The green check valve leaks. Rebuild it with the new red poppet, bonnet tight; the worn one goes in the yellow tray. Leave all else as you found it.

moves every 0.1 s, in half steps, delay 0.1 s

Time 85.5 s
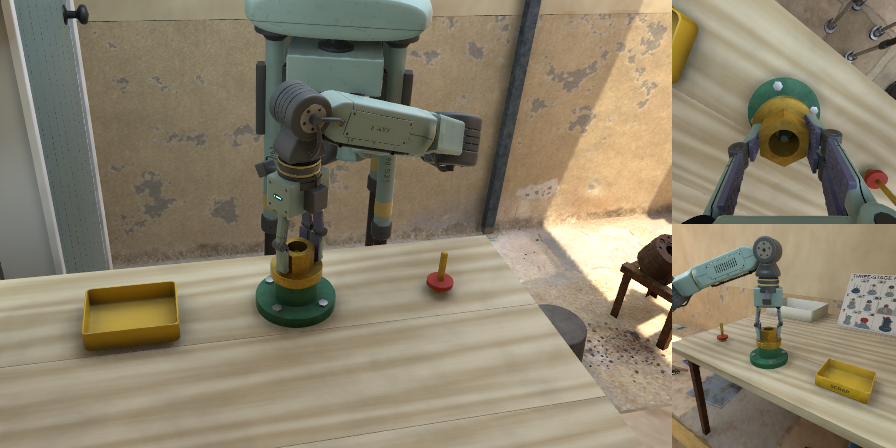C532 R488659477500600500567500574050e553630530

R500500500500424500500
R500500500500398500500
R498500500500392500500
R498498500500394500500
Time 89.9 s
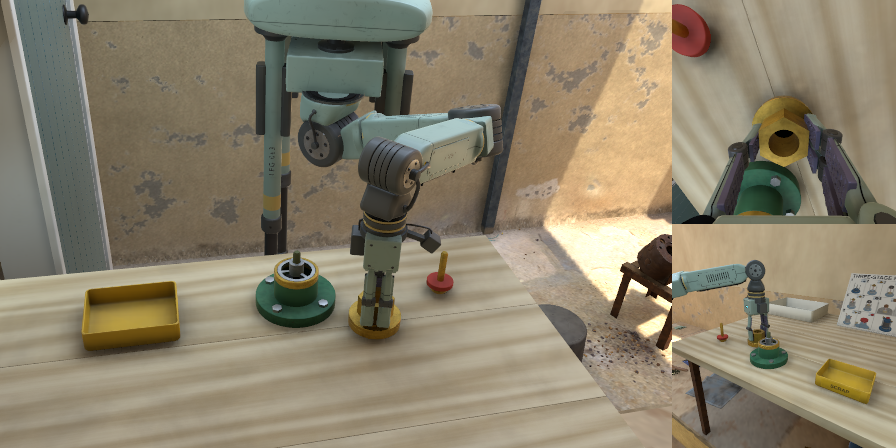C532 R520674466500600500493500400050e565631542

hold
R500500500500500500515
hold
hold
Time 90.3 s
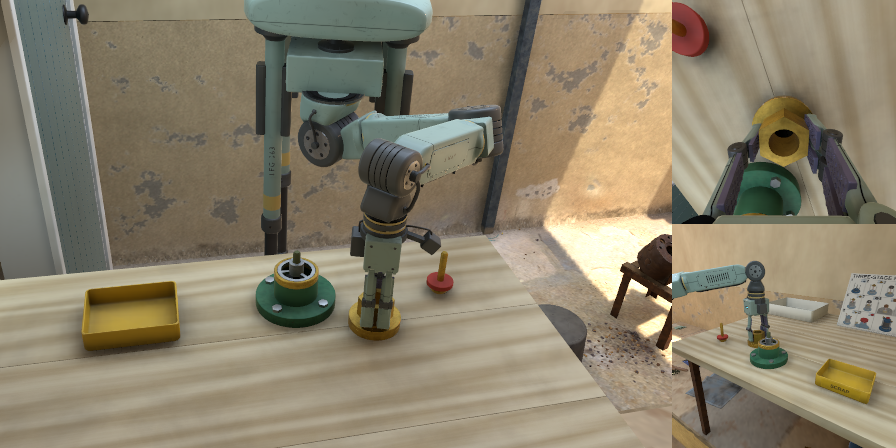C532 R520674466500600500493500400052e566631542

hold
hold
hold
R500492502
R500472502
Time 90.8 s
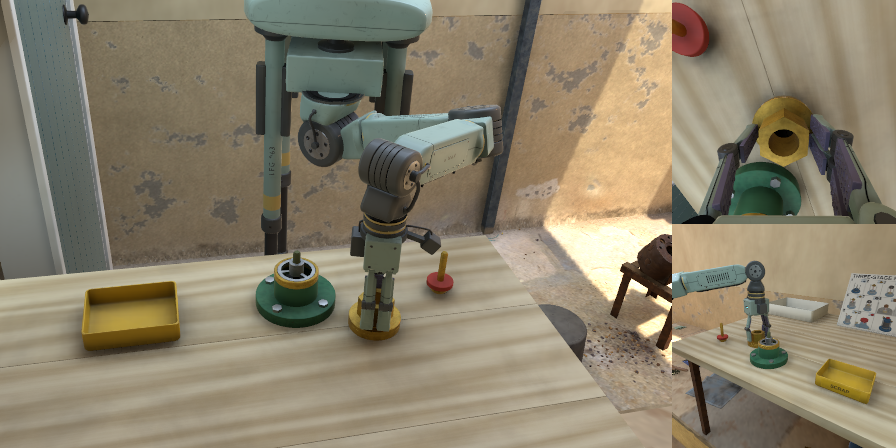C532 R520674466500600500493500400065e566631542

R500450500500502500500
R498436500500506500500
R491428503500516500500
R476420508500530500500
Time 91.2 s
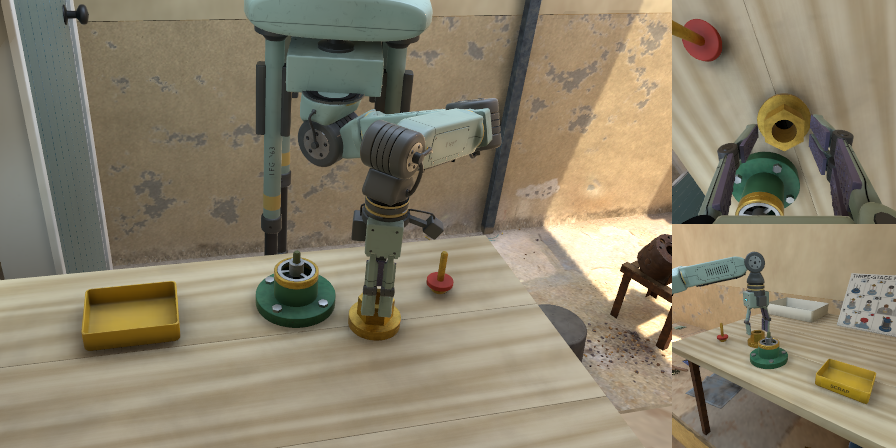C532 R520665466500600500491500400065e564627542

R452418518500542500500
R424436527500550500500
R407464532500552500500e468490476
R398488534500550500500e469500470
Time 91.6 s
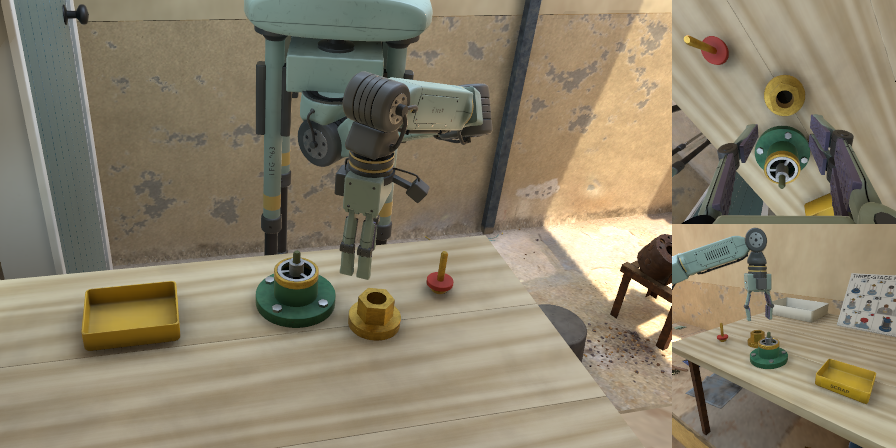C532 R509649470500600500461500408065e556621539

R400502535500546500500
R417512530500538500500
R442516520502526500500
R472512509502512500500
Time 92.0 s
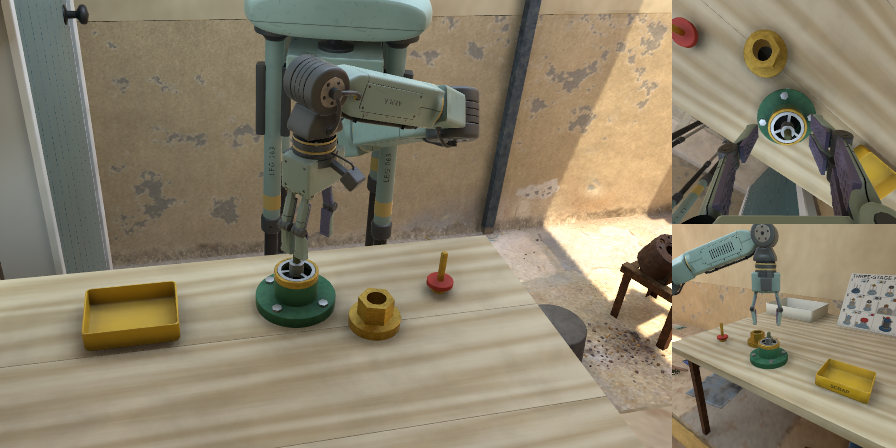C532 R490649477500600499435500424065e551621534

R491506503
R500502500500500502500
R500502500
hold
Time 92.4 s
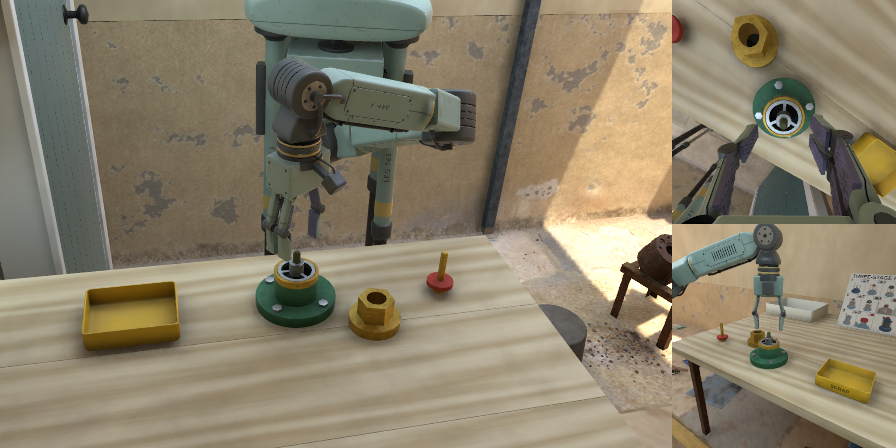C532 R488651477500600500433500426065e551622533

hold
R500516500500500500473
R500534500
R500546500
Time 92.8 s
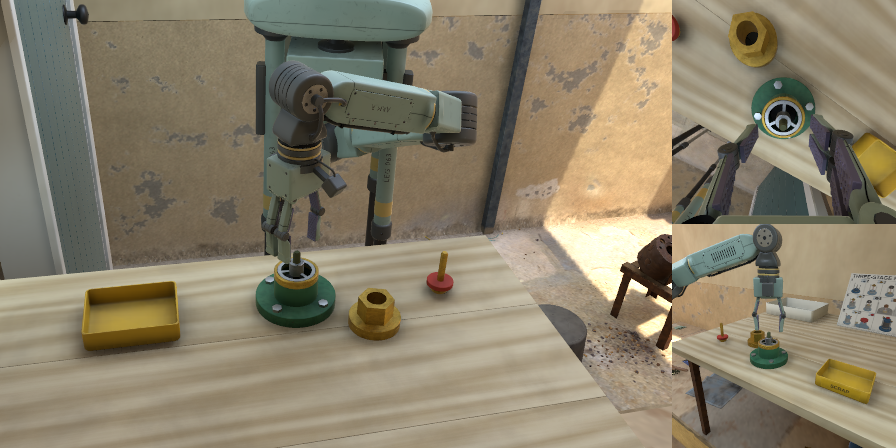C532 R488653477500600500433500426063e551622533

R500544500
R500534500
R502520500
R500508500
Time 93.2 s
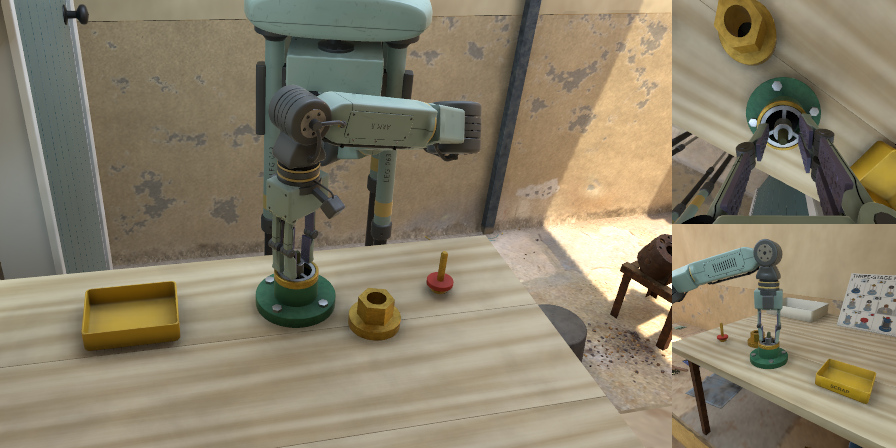C532 R488661477500600500433500426038e554626533

hold
hold
hold
R500500500500500500474
hold
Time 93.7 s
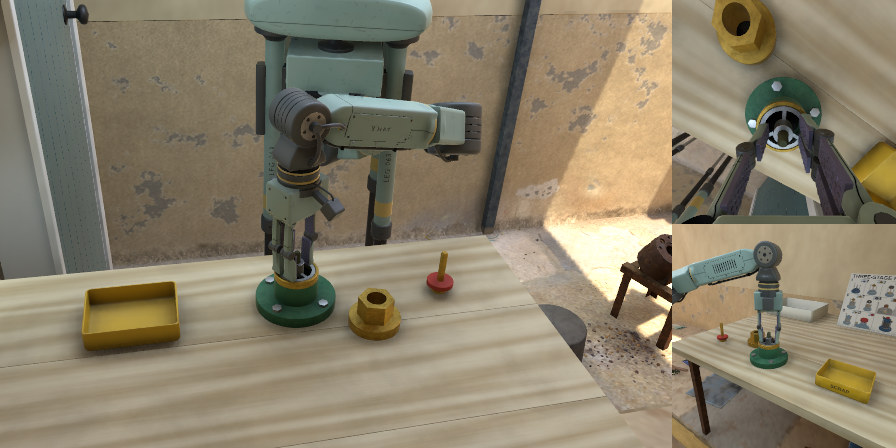C532 R488662477500600500433500426037e554627533

hold
hold
hold
hold
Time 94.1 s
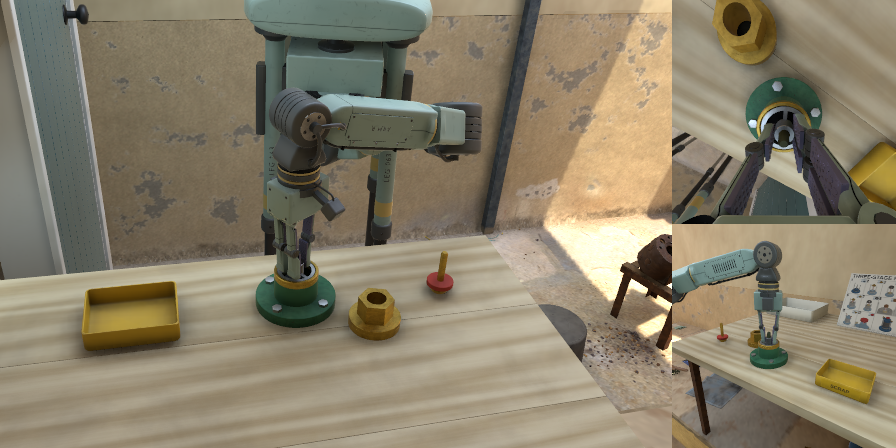C532 R488662477500600500433500426023e554627533

hold
hold
R500486500
R500464500
R498444500
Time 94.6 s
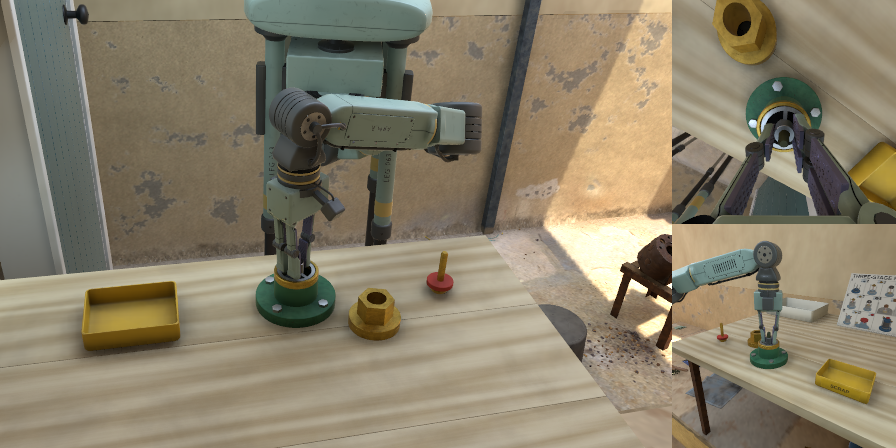C532 R488661477500600500433500426022e554626533

R498438500
R486442485500506500500
R462452461500512500500
R438472436500518500500
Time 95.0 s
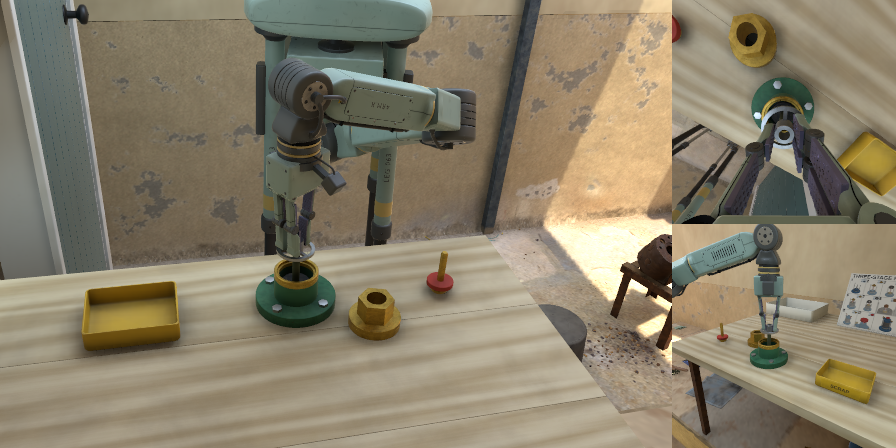C532 R487649476500600500432500427022e550621533

R422494423500522498500
R424524423498526500500
R436560436498526500500
R456588451498524500500
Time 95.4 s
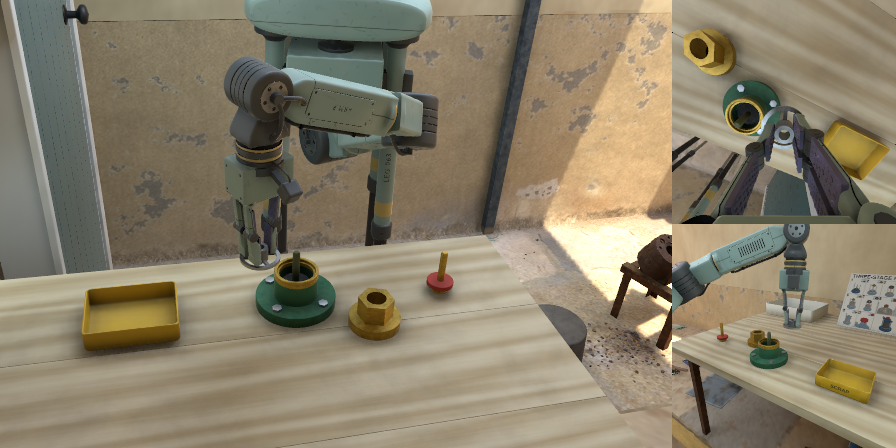C532 R473647462500600501422501438022e531621522

R471606470498524500500
R486602485498518502500e520558481
R497588495498510502500
R500566500500504502500
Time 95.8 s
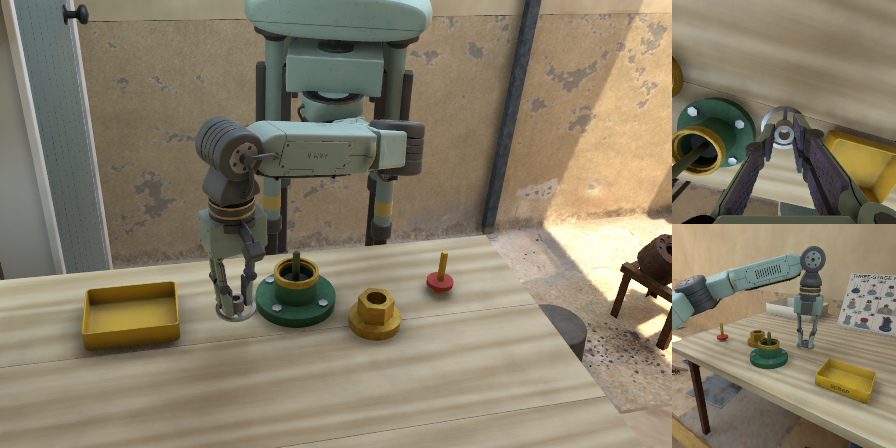C532 R466666455501600500413501451022e528631516

R500540502
R500520500
hold
hold
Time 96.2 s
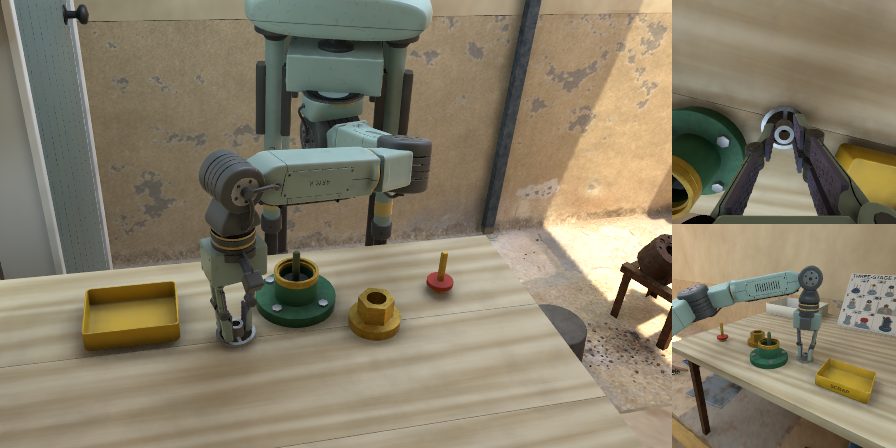C532 R466676455500600500412500453022e531636515

hold
R500500500500500500520
hold
hold
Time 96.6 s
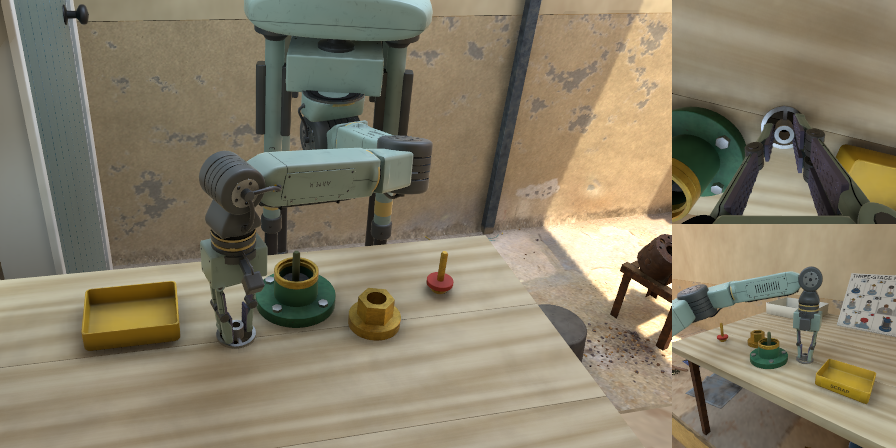C532 R466677455500600500412500453025e531636515

hold
hold
hold
R500496500
R500478500
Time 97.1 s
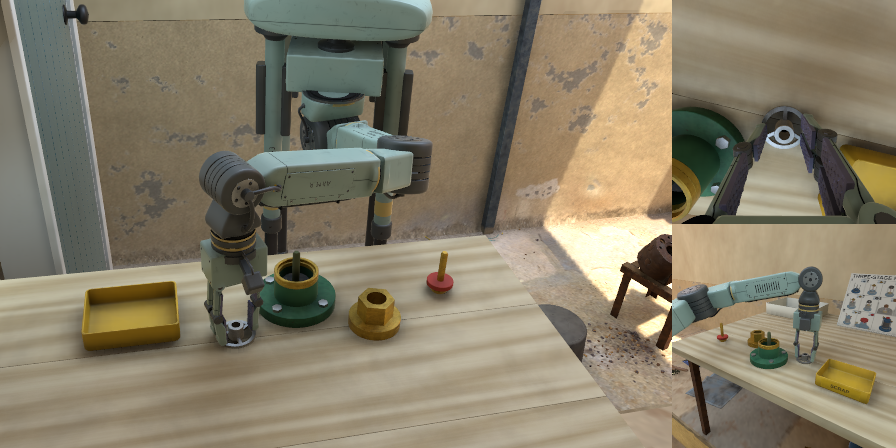C532 R466677455500600500412500453042e531636515

R500456500498502500500
R502432502490510498500
R506416503480518496500
R514406513473528493500
